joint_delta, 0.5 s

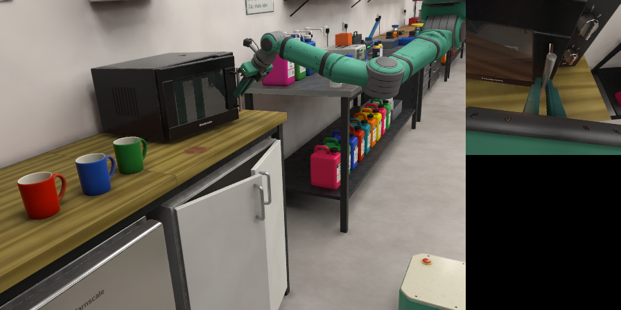R joints -81 77 74 96 -80 -62 3, 725 330 1066, 69 -17 -70, -25 -97 0, 12. Camera -126 1673 1380, 53 -78 -33, -84 -53 -8

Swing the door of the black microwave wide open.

R369474485549425465611488
